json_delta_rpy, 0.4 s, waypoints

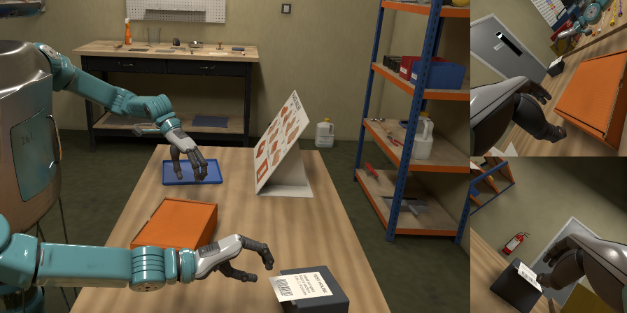R 691 -286 125, 76 18 -62, 61 14 78, 26, tips 15 27 124, 21 67 125, 4 68 125. L 507 104 142, 18 -16 -97, -74 63 -24, 65, tips 15 -7 124, 22 -86 126, 4 -86 125. Base. Camera 637 -997 657, 0 93 -38, 100 2 4

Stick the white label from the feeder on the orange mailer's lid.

{"right": {"position": {"x": 12.1, "y": -3.8, "z": -2.0}, "rotation": {"roll": 0.0, "pitch": -0.1, "yaw": -0.2}, "thumb": {"thumb_x": -0.5, "thumb_y": 0.1, "thumb_z": -0.7}, "index": {"index_x": 0.0, "index_y": 0.1, "index_z": 0.0}, "middle": {"middle_x": 0.0, "middle_y": 0.2, "middle_z": 0.1}}, "left": {"position": {"x": -0.7, "y": 0.2, "z": -0.6}, "rotation": {"roll": -0.2, "pitch": 0.1, "yaw": 0.0}, "thumb": {"thumb_x": 0.1, "thumb_y": 0.1, "thumb_z": 0.0}, "index": {"index_x": 0.0, "index_y": -0.1, "index_z": 0.0}, "middle": {"middle_x": 0.0, "middle_y": 0.1, "middle_z": 0.0}}, "base": {"forward": -0.4, "left": 0.0, "turn_left": 0.0}}
